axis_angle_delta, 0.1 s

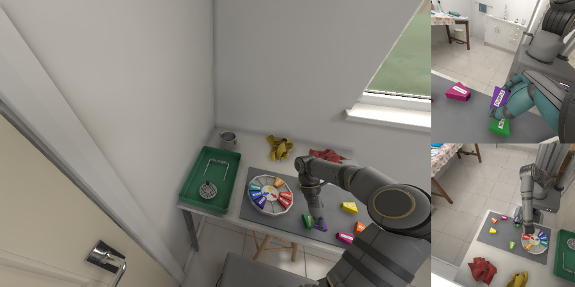R 364 -117 81, -4 -50 -87, -100 9 0, 29, tips 12 10 105, 12 67 105, 5 37 54. Base. Camera 19 182 703, 70 21 -69, 29 -96 0

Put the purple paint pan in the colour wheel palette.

position: 1.3 6.9 0.4; rotation: -0.01 0.00 1.00 2.0; gripper: 1.5; thumb: 0.1 1.7 -0.2; index: 0.2 -1.6 -0.2; middle: 0.0 0.1 -0.1
base: 0.0 0.0 0.0
